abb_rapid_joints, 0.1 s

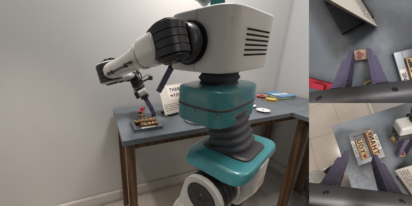R joints 111 21 -96 136 -102 68 80, 317 30 1010, 32 33 -89, 66 -75 -4, 52. L joints 72 9 -86 62 -82 72 -71, 484 -60 827, -21 -40 -89, -88 47 -1, 27. Torso joints 374. Base. Camera -264 559 1174, 73 -62 -29, -65 -76 -1
T_ROB_R: MoveAbsJ [110.9,20.9,-96.3,136.1,-102.3,68.0,79.6], vmax, fine, tool0;
T_ROB_R: g_MoveTo 52.1;
T_ROB_L: MoveAbsJ [71.5,9.0,-85.5,62.0,-81.7,72.0,-70.5], vmax, fine, tool0;
T_ROB_L: g_MoveTo 27.0;
Set_torso [373.6];
Set_base [0.0,0.0,0.0];

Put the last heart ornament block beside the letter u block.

T_ROB_L: MoveAbsJ [72.2,9.3,-85.3,62.8,-81.5,72.5,-69.8], vmax, fine, tool0;
T_ROB_L: g_MoveTo 21.0;
